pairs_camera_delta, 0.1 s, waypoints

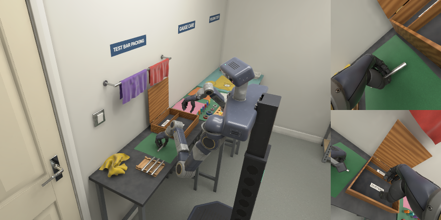R 165 -1 1690, -11 85 52, -86 -34 38, 39, tips 15 20 124, 21 74 125, 4 74 125, -13 74 122, -27 76 110. L -19 251 1652, -1 88 48, 86 25 -44, 9, tips 15 -34 124, 22 -57 126, 4 -58 125, -13 -57 121, -27 -54 109. Base. Camera 1831, 1 -88 -48

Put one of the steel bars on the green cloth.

R: position x=+0 y=+0 z=+0 grip=-1 thumb thumb_x=+0 thumb_y=+0 thumb_z=+0 index index_x=+0 index_y=+0 index_z=+0 middle middle_x=+0 middle_y=+0 middle_z=+0 ring ring_x=+0 ring_y=-1 ring_z=+0 little little_x=+0 little_y=+0 little_z=+0 | L: position x=+0 y=+2 z=+0 rotation rx=-0.2 ry=-0.3 rz=+0.4 grip=-9 thumb thumb_x=+1 thumb_y=-15 thumb_z=-6 index index_x=-1 index_y=+11 index_z=-4 middle middle_x=+0 middle_y=+5 middle_z=-3 ring ring_x=+0 ring_y=+2 ring_z=-1 little little_x=+0 little_y=-1 little_z=+0 | base forward=+0 left=+0 turn_left=+0.0
